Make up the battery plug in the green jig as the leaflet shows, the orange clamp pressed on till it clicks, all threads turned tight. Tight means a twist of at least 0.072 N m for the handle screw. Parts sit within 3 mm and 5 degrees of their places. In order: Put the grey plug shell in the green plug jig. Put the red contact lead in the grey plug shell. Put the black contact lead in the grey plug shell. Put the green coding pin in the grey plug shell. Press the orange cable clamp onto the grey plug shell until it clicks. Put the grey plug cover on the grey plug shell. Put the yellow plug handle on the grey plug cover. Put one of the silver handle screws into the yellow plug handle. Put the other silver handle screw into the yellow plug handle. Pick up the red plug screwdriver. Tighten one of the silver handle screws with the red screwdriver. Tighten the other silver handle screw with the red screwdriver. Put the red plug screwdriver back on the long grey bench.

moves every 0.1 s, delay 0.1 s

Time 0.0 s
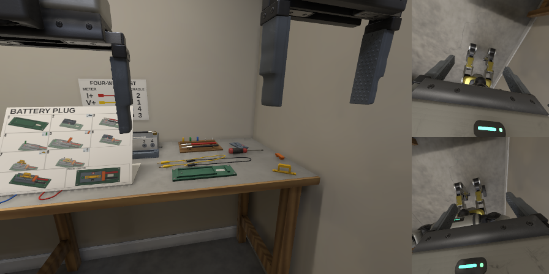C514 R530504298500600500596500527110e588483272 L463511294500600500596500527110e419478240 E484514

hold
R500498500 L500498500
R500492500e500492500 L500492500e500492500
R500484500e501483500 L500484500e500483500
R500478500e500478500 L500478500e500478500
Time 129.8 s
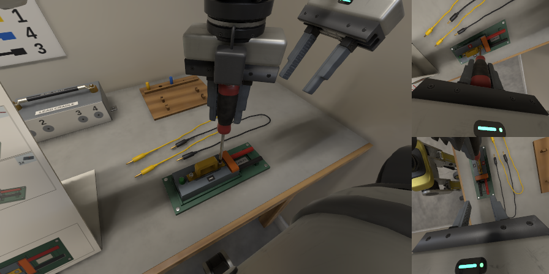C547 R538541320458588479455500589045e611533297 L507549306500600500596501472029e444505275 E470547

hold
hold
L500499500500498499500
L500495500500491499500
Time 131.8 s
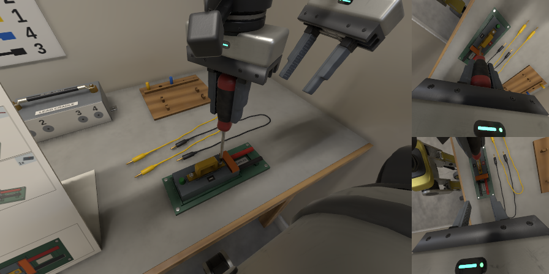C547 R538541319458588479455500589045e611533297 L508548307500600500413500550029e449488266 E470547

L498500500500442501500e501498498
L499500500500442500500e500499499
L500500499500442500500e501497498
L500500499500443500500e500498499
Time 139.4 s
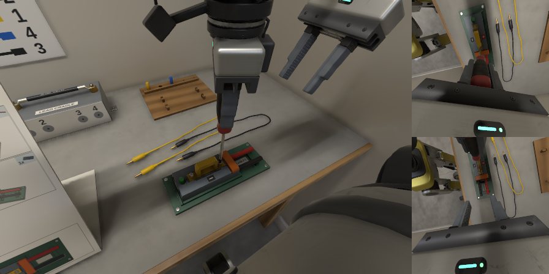C547 R538541320458588479455500589045e611533297 L508550307500600501511499599029e444503274 E470547

L500503500499560500500e500505502
L499503499500560499500e498499500
L499502499500560499500
L500502500500560500500e499501500
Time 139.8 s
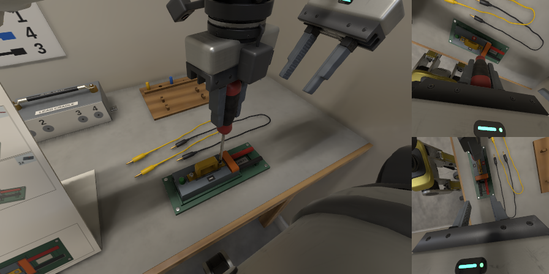C547 R538541320458588479455500589045e611533297 L508550307500600500584500554029e444505275 E470547

L500502500499560500500e501499500
L500502500500556500500
L500502500500535500500
L500502500500513500500
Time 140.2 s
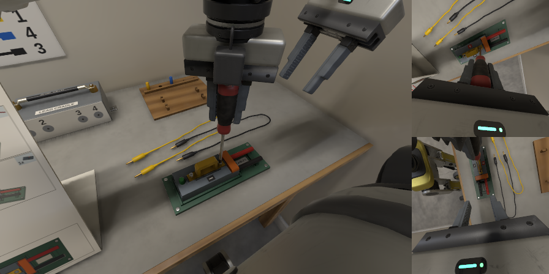C547 R538541320458588479455500589045e611533297 L507550306500600500596500472029e443505275 E470547

hold
hold
L500499500500498500500
L500495500500491500500
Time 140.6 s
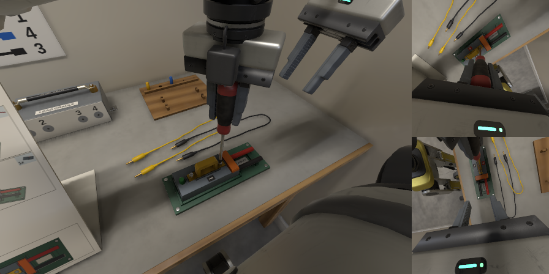C547 R538541320458588479455500589045e611533297 L507550306500600500592500462029e444506275 E470547

L500495500500472500500
L500497500500453500500
L501499501500444500500
L501500501500442499500e502487495
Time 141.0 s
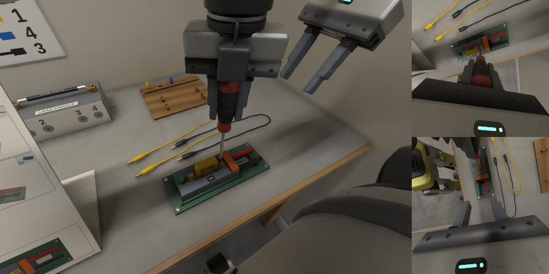C547 R538541319458588479455500589045e611533297 L507548306500600500600500501029e444503274 E470547

L501500500500442499500
L500500500500442500500
L500500501500442500500
L500500501500442500500
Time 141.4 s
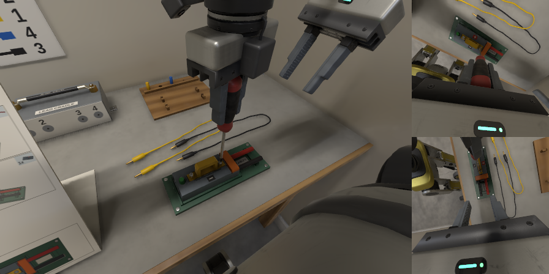C547 R538541319458588479455500589045e611533297 L508548307500600500564500577029e445498272 E470547

L500499501500442500500
L500499501500442500500
L500500500500442500500
L500500500500443500500e506485491
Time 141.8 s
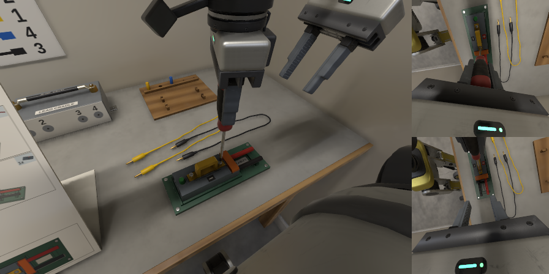C547 R538541320458588479455500589045e611533297 L508548307500600500482500598029e446494269 E470547

L500500501500443500500
L499500501500442500500
L499500500500442500500e502494496
L499499500500442500500
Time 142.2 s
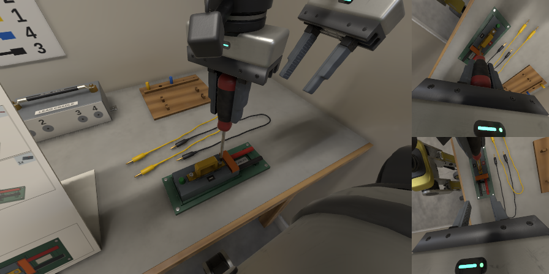C547 R538541319458588479455500589045e611533297 L508548307500600500413500550029e449488266 E470547

L499499500500442500500e501497498
L500500500500442500500e500499499
L499500499500443500500e500499499
L499500499500443500500e500498499
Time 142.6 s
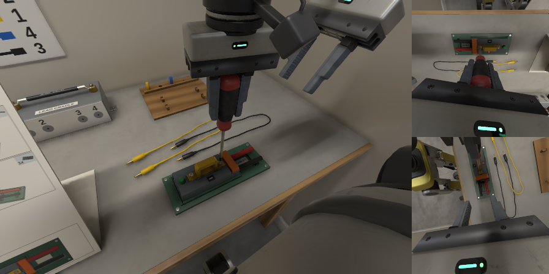C547 R538541320458588479455500589045e611533297 L507548307500600500406500466029e449486265 E470547

L500500499500442500500e502497498
L500500500499446500500e500500500
L500504500499466500500
L500507500500492500500
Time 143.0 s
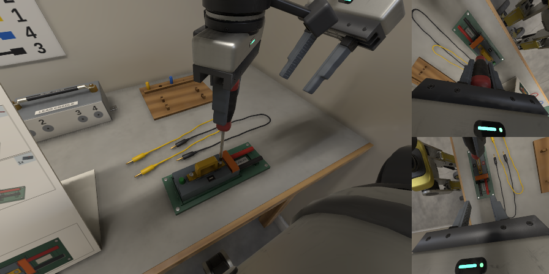C547 R538541320458588479455500589045e611533297 L507548307500600500463500407029e449486264 E470547

L500505500500522500500
L500502500500546500500
L500502501500557500500
L500503501500560500500
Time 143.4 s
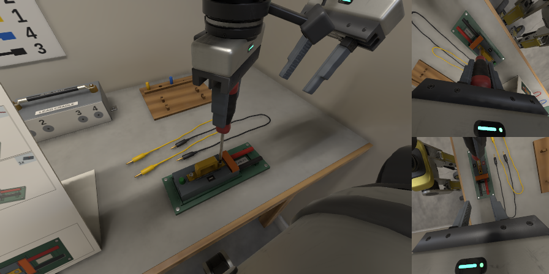C547 R538541320458588479455500589045e611533297 L507550307500600500442500418029e448488266 E470547

L500503501500560499500
L501503501500560499500
L501502500500560500500
L501502500500560500500e497510505
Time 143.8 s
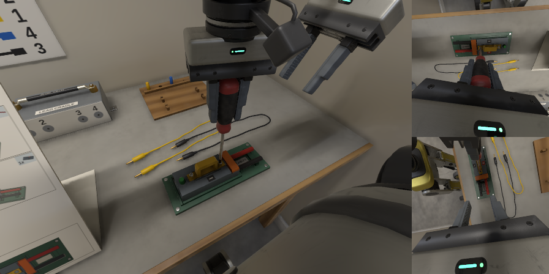C547 R538541320458588479455500589045e611533297 L507550307500600500400500493029e446495270 E470547

L501503500500560499500
L501503500500560499500
L501502500500560499500
L501502500500559500500
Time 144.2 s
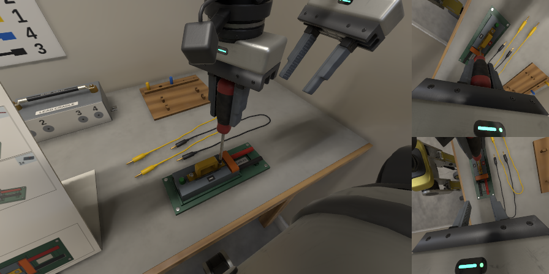C547 R538541320458588479455500589045e611533297 L508550307500600500431500572029e445499272 E470547

L501502499500559499500
L500502499500560499500
L500502499500560499500
L500502499500560500500
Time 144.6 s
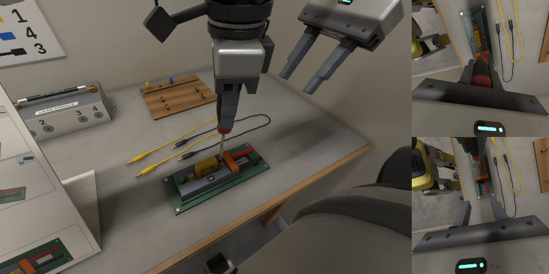C547 R538541320458588479455500589045e611533297 L508550307500600500511500599029e444504274 E470547

L500502500500560500500e500500500
L500502500499560500500
L500502500499560500500e499502500
L500502500500560500500e499498499
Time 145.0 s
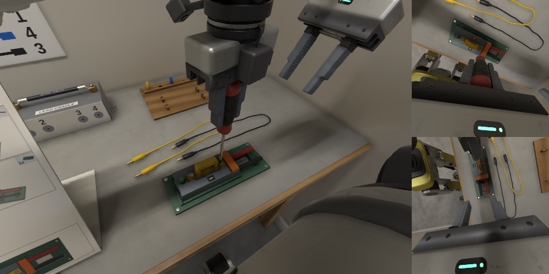C547 R538541320458588479455500589045e611533297 L508550307500600500584500554029e444505275 E470547

L499502500500560500500
L499502500500556500500
L500502500500535500500
L500502500500513500500
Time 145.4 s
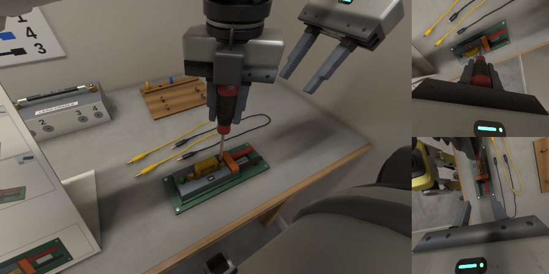C547 R538541320458588479455500589045e611533297 L507550307500600500596500472029e443506275 E470547

hold
hold
L500499500500498500500e499493497
L500495500500491500500e501486495
